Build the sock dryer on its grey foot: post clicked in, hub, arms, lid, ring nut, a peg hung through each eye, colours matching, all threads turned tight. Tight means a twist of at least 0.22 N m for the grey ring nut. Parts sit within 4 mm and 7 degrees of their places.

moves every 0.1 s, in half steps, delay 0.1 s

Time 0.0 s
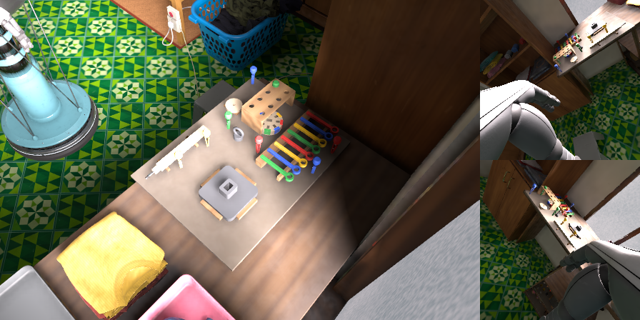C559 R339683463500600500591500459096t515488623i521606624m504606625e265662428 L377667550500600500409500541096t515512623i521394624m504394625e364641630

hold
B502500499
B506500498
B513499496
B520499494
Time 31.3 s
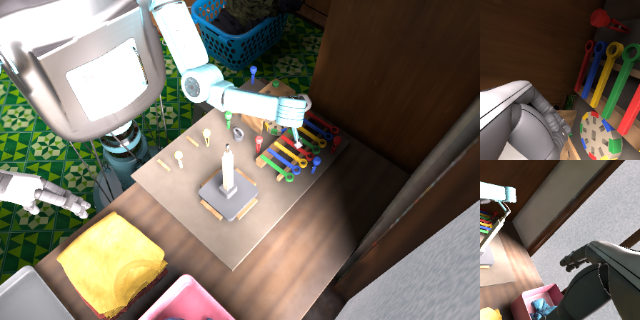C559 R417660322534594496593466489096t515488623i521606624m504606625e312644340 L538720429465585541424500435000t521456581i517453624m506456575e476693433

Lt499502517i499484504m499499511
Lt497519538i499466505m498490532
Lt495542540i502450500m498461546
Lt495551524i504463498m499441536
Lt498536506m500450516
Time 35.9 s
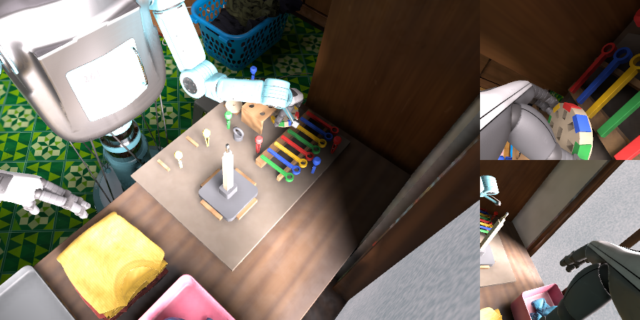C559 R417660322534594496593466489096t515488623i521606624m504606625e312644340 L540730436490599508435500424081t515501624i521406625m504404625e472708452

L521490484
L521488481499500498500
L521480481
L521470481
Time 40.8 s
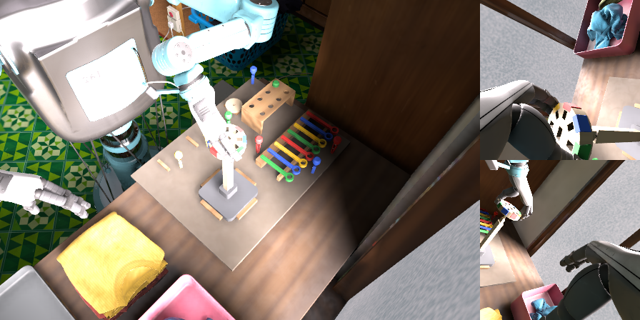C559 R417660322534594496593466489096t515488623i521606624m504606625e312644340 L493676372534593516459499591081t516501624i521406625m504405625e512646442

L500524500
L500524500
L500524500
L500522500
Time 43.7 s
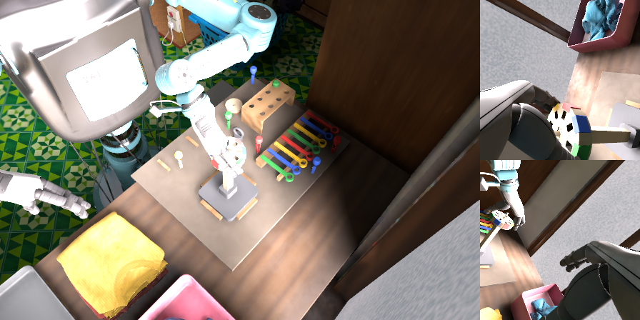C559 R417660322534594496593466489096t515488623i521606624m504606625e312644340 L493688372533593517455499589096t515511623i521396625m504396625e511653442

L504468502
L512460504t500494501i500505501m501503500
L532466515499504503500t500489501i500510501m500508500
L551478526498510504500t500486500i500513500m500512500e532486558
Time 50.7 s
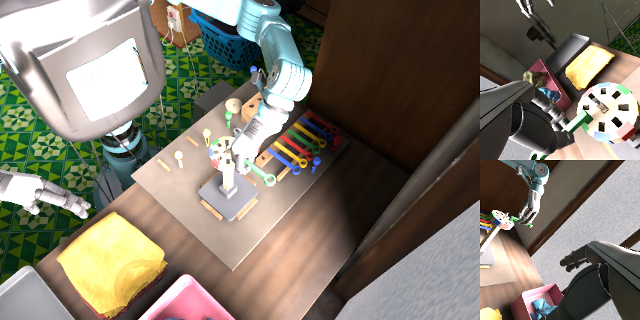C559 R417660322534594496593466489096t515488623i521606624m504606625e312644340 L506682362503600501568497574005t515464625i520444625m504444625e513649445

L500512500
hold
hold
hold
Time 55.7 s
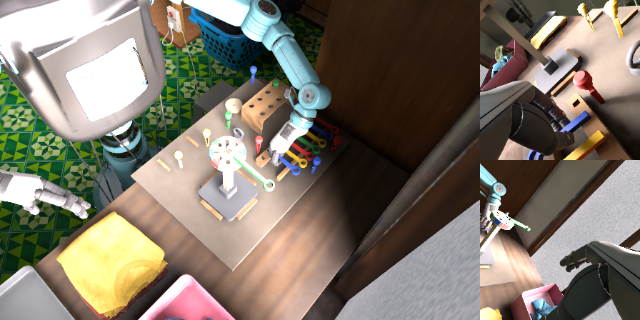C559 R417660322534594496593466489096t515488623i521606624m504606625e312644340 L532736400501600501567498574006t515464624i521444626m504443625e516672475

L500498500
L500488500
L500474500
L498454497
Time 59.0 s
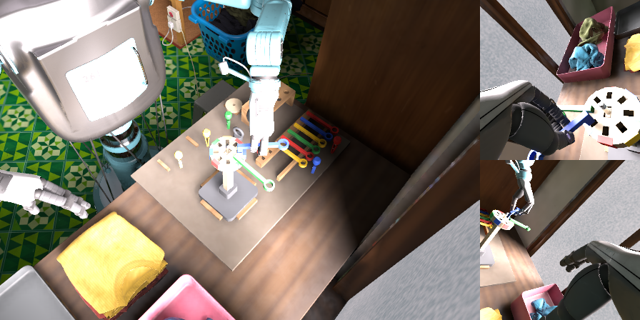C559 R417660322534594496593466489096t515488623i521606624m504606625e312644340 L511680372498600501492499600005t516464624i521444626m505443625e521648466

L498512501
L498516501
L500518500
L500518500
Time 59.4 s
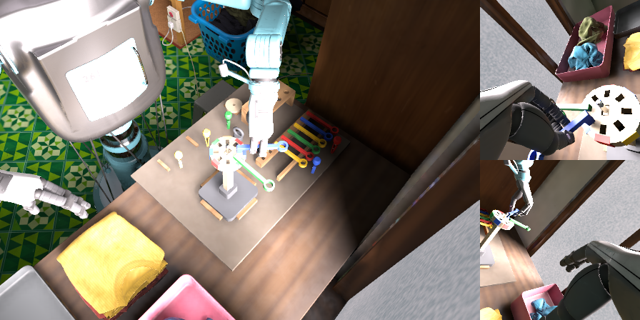C559 R417660322534594496593466489096t515488623i521606624m504606625e312644340 L511682373498600501492499600005t516464624i521444626m505443625e521649466

L498518501
L498512501499500498500
hold
hold
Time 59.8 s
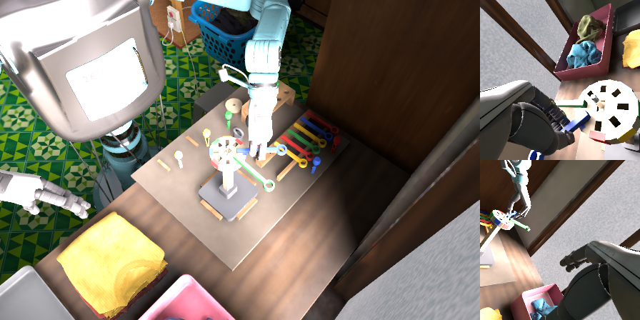C559 R417660322534594496593466489096t515488623i521606624m504606625e312644340 L511685373498600501492499600005t516464624i521445626m505443625e521650467

Lt501488496i499508496m500504498
Lt500496499i500503499m500501499
Lt500501500i500499500m500499500
Lt500501500i500499500m500499500
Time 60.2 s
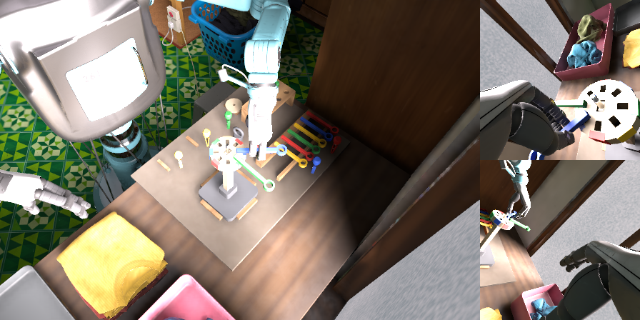C559 R417660322534594496593466489096t515488623i521606624m504606625e312644340 L511685373498600501492499600006t516464624i521444625m505443625e521651467

Lt500502500i500498500m500498500
Lt501502500i500498500m500498500
Lt500505500i500493500m500495500
Lt500503500i500494500
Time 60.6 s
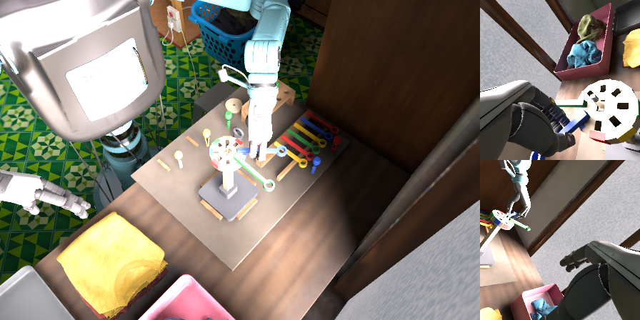C559 R417660322534594496593466489096t515488623i521606624m504606625e312644340 L511685373498600501492499600011t516467624i521442626m505441625e521651467

hold
Li500499500
L502498499m499499500
L502488499
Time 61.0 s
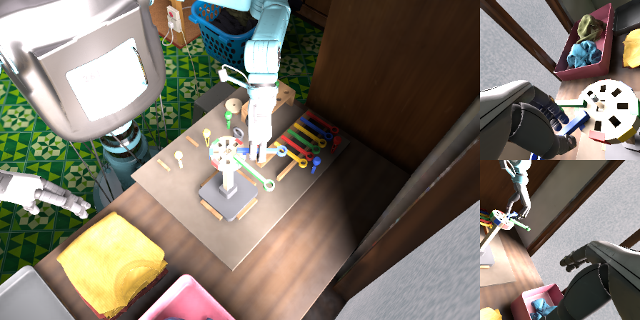C559 R417660322534594496593466489096t515488623i521606624m504606625e312644340 L511685373498600501492499600019t516470624i521436626m505437625e521651467

L499478503e502484503
L502472521500502500500e505480518
L509476542500504500500t500499500i500501500
L529496562500514500500m500501500
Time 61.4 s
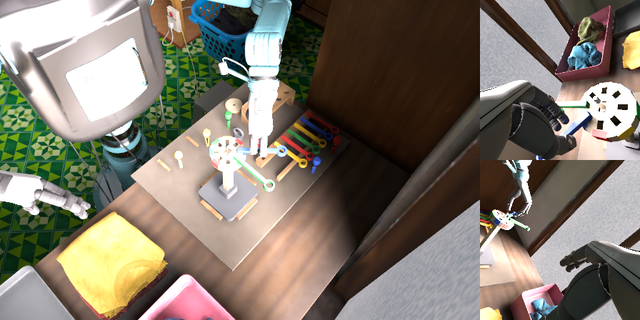C559 R417660322534594496593466489096t515488623i521606624m504606625e312644340 L511681375499600501493499600019t516470624i521436626m504436625e521648468

L550524575501526502500
L563552573502540499500
L568576565502550499500
L564594556501556497500
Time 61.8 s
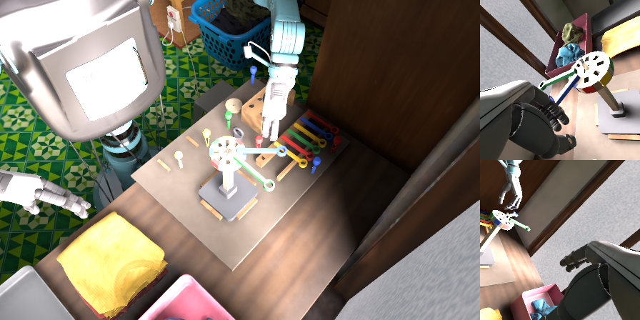C559 R417660322534594496593466489096t515488623i521606624m504606625e312644340 L522687390499600502515499599017t516469624i521437626m504437625e522651482

L558602550501558497500
L550608546501558497500
L541610540499552498500
L532602534499540498500
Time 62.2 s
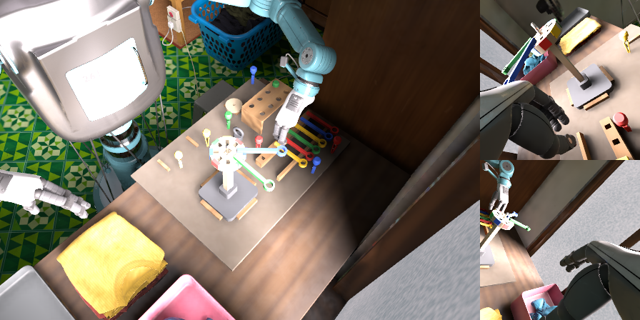C559 R417660322534594496593466489096t515488623i521606624m504606625e312644340 L533709401500600501553499585017t516469624i521437626m504437625e521659484

L523586528501528497500e494526480
L514560517501516497500
L508538509
L503518505
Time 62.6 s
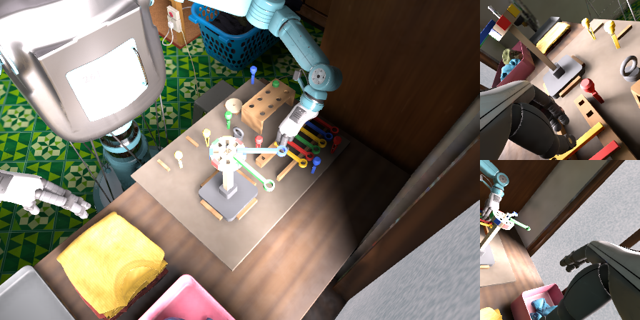C559 R417660322534594496593466489096t515488623i521606624m504606625e312644340 L538725406501600501567499574017t516469624i521437626m504437625e519666480

L501506502
hold
hold
L500510500500502500500
L498522501
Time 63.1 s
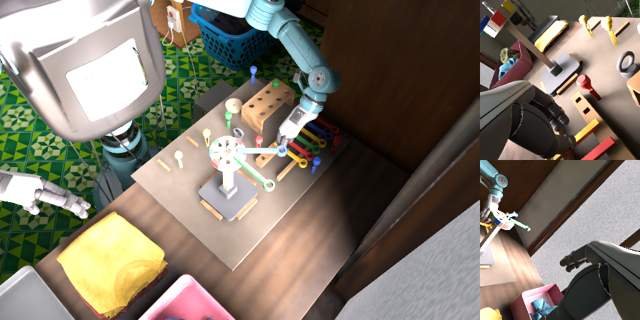C559 R417660322534594496593466489096t515488623i521606624m504606625e312644340 L538727406502600501567498574017t516469624i521437626m504437625e519667480

L498534501
L500538500
L500534500
L500524500t499497500i500503500m500503500
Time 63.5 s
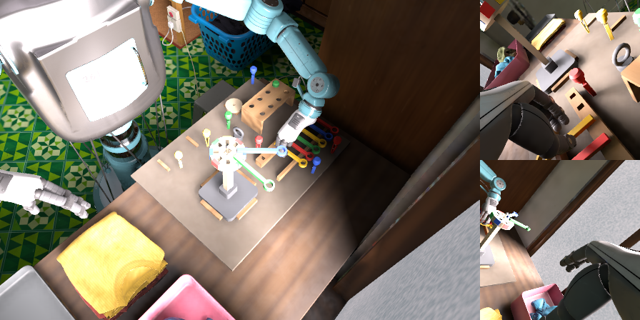C559 R417660322534594496593466489096t515488623i521606624m504606625e312644340 L538733407502600501568498574017t516469624i521437626m504437625e518670478

Lt499495500i500506500m500505500
L500504500t500495500i500506500m500505500
Lt500495500i500506500m500505500
L500500500t500499500i500505500m500505500
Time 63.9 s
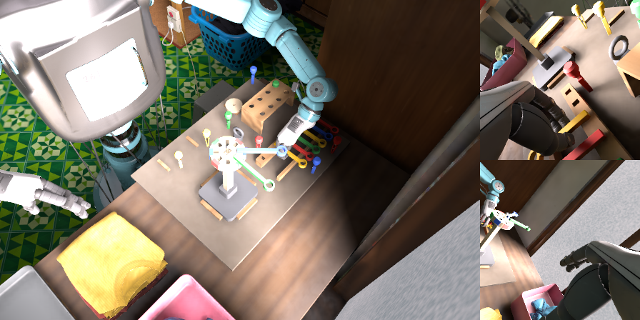C559 R417660322534594496593466489096t515488623i521606624m504606625e312644340 L538736407502600501568498574009t515465625i521442626m504441625e517671478

Lt500496498i500503498m500501499
Lt501489496i499506497m501502498
Lt502483494i499509496m501503498
Lt502484494i499510496m500504498
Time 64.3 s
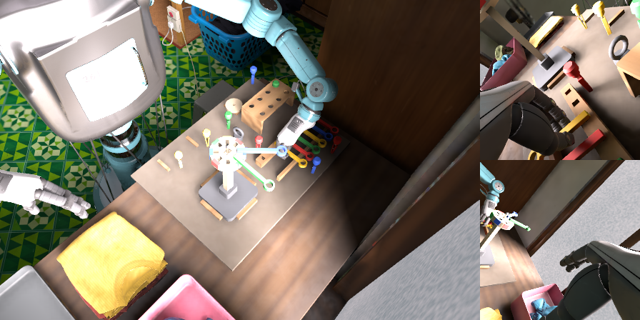C559 R417660322534594496593466489096t515488623i521606624m504606625e312644340 L538736407502600501568498574006t515465624i521444625m504443625e517671478

Lt502485495
L500498500m500505498
L500486500
L500474500
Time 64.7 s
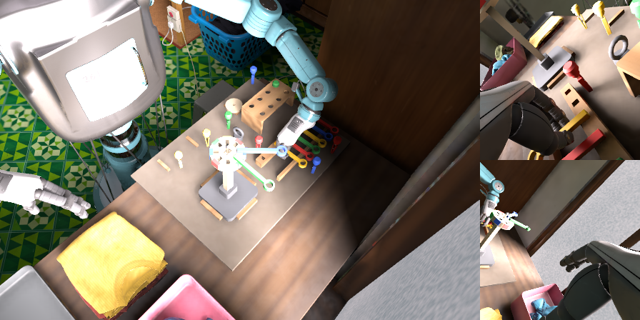C559 R417660322534594496593466489096t515488623i521606624m504606625e312644340 L538736407502600501568498574005t515463624i521444625m504443625e517671478

L496464501
L489456505
L474448515500496500500
L458440523500490500500e507468565
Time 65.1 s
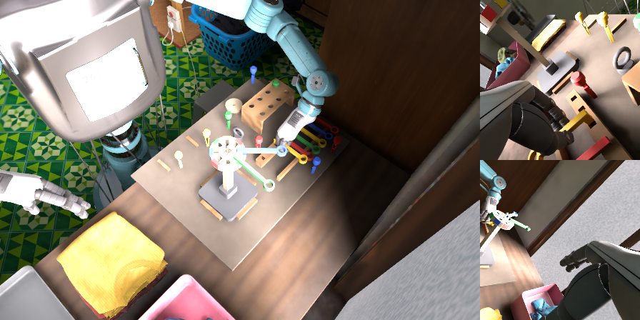C559 R417660322534594496593466489096t515488623i521606624m504606625e312644340 L537729407502600501568498574005t515463624i521444625m504443625e518668481

L450428526500466500500e504456586
L447418521500442500500
L448418513499426503500
L456422506499420503500
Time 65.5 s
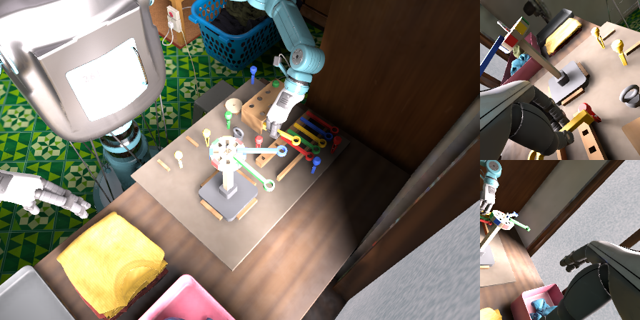C559 R417660322534594496593466489096t515488623i521606624m504606625e312644340 L527714412503600502548497587005t515463624i521444625m504443625e519660498

L462430497499418503500
L466434492499418503500
L467436486501418502500
L465436480500414500500
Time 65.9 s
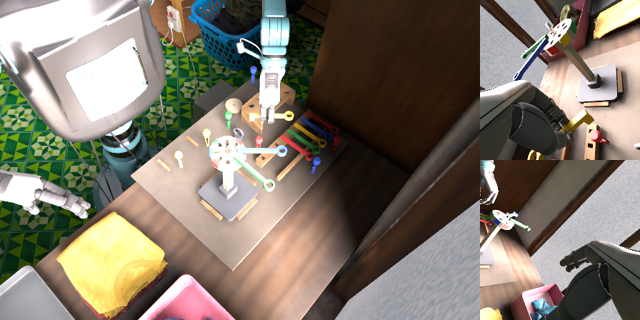C559 R417660322534594496593466489096t515488623i521606624m504606625e312644340 L519699412501600503492497600005t515463624i521444625m504443625e518653507

L465438473500410500500
L463440467498408501500e521490387
L461444459500408500500e515482357
L456448452501410502500e501460339
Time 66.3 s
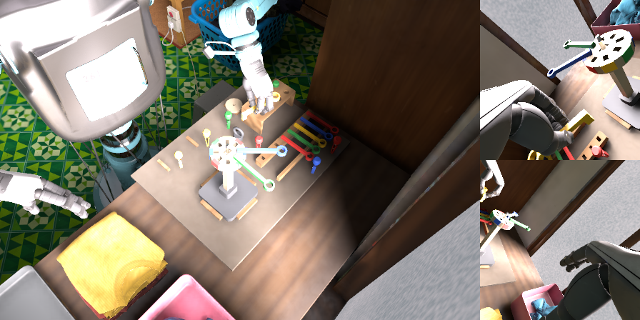C559 R417660322534594496593466489096t515488623i521606624m504606625e312644340 L511686407499600502434498575005t515463624i521444625m504443625e522652491

L451456444501414502500e483432341
L446466437503420501500e466408352
L450478442502436499500e456410380
L462492453500456500500e460436418
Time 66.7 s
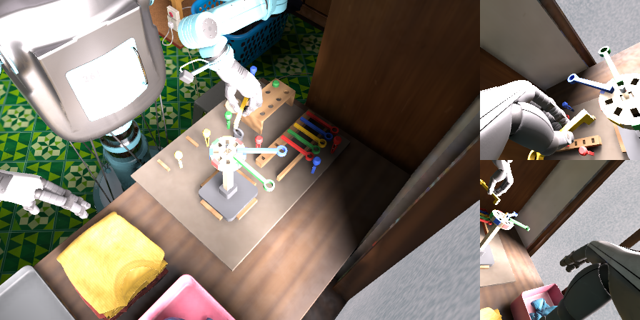C559 R417659322534594496593466489096t515488623i521606624m504606625e312644340 L501676395497600502403497522005t515463624i521444625m504443625e519639459

L476504471498474501500e471462452
L488516486e487484480
L495516496
hold
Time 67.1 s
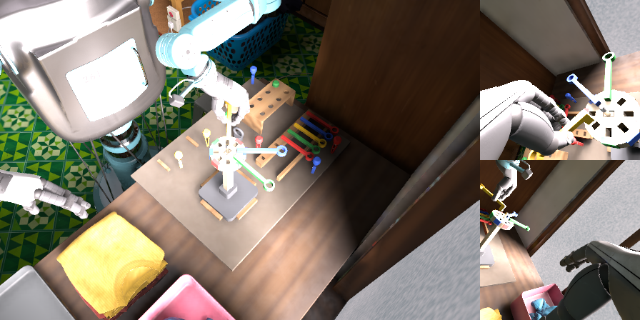C559 R417659322534594496593466489096t515488623i521606624m504606625e312644340 L496677388497600501400497500005t515463624i521444625m504443625e513629447

hold
hold
hold
L500502500504496499500e497494495
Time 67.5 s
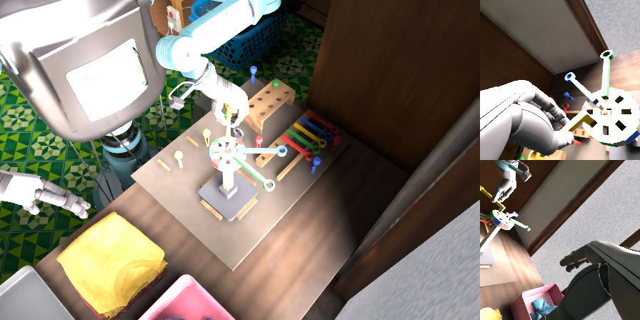C559 R417660322534594496593466489096t515488623i521606624m504606625e312644340 L495678388497600501400497500005t515463624i521444625m504443625e513630447

L500504500507494500500e491484489
L497502499507492500500
L496500498506492498500e489484488
L497502499
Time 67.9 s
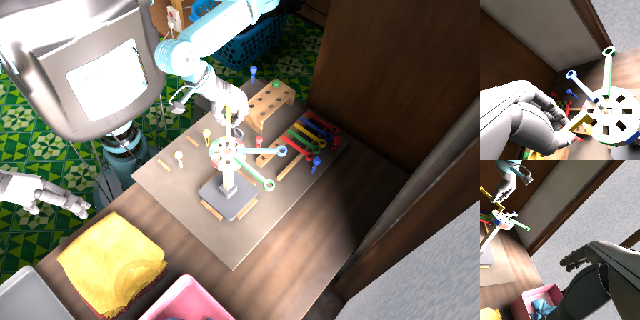C559 R417659322534594496593466489096t515488623i521606624m504606625e312644340 L495678388497600505400497496005t515463624i521444625m504443625e512627445

hold
hold
hold
L501502502499500503500
L501504502e502492506
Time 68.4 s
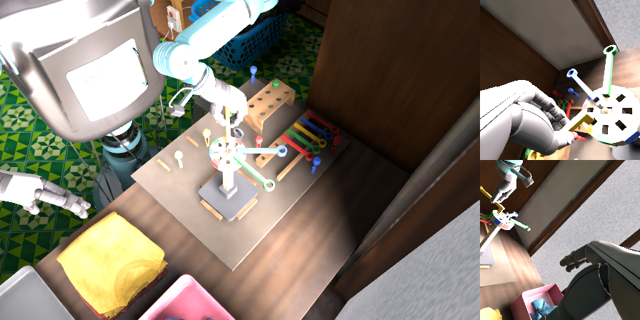C559 R417660322534594496593466489096t515488623i521606624m504606625e312644340 L495679388497600506400498494005t515463624i521444625m504443625e510626444

L500506500499500503500e499484503
L500510500e497486502
L500516500e499496498
L500520500t501486495m500505497e497494499
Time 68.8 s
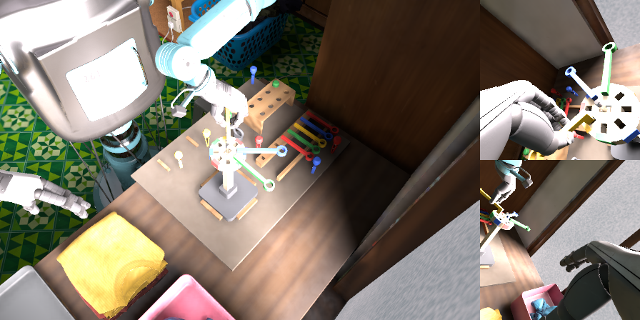C559 R417660322534594496593466489096t515488623i521606624m504606625e312644340 L495680388496600506400496494005t515463624i521444625m504443625e510624445

L498520501e497492499
L498518501e498498497
L500512500e500500500
Le500500500
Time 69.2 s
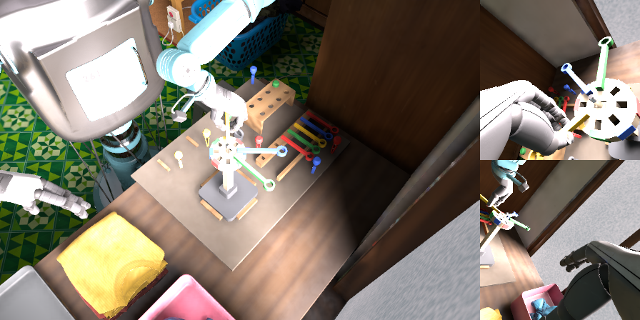C559 R417659322534594496593466489096t515488623i521606624m504606625e312644340 L495684388496600506400496494005t515463624i521444625m504443625e510623445

hold
hold
Lt501489497i500507498m500504499
Lt500496499i500502499m500501499
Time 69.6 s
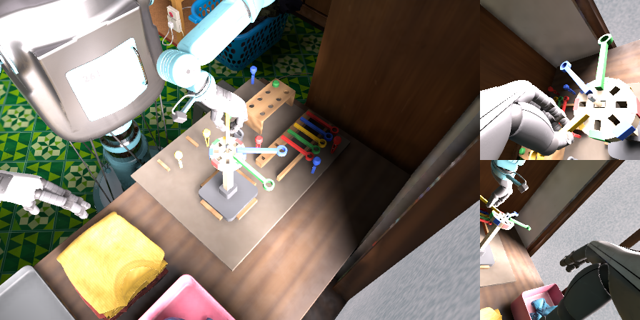C559 R417660322534594496593466489096t515488623i521606624m504606625e312644340 L495685388496600506400496494005t515463624i521444625m504443625e510623445

Lt500501500i500499500m500499500
Lt500501500
Lt500502500i500498500m500498500
Lt500502500i500498500m500498500
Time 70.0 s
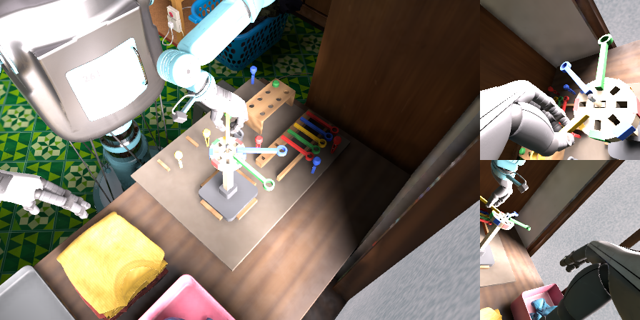C559 R417660322534594496593466489096t515488623i521606624m504606625e312644340 L495685388496600506400496494009t514466624i521442625m504441625e510623445

Lt500504500i500495500m500496500
Lt501503500
Lt501503500
Li500498500m501499500
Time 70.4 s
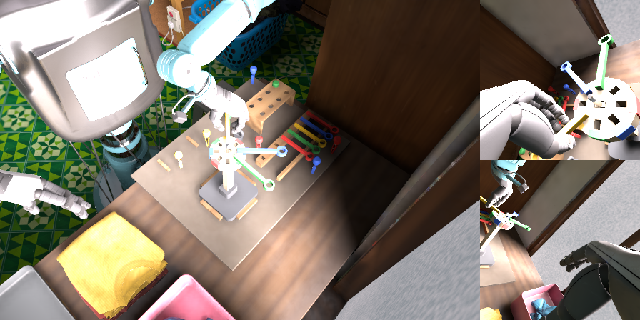C559 R417660322534594496593466489096t515488623i521606624m504606625e312644340 L495685388496600506400496494017t515469624i521437625m503437625e510623445

L500498500
L500488500m500499500e493480500
L504476502e489462505
L518470512e497456524
L537476526500498500500t500499500e508464540
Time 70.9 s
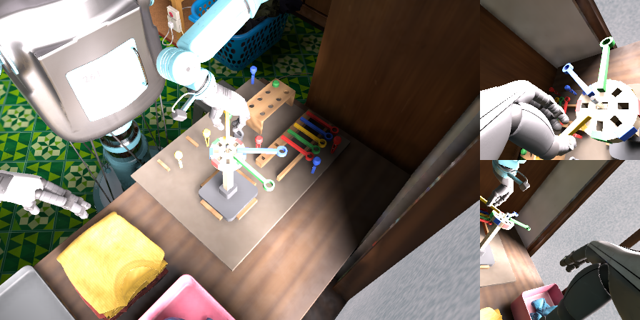C559 R417660322534594496593466489096t515488623i521606624m504606625e312644340 L495682388496600506400496494019t515470624i521436625m504436625e509619445

L563498544500492500500t500495499i500503499m500501500e522482558
L584520557500486500500t500499500i500501500
L595540564497480499500t500497499i500502499
L599552566497474499500t500502500i500499500
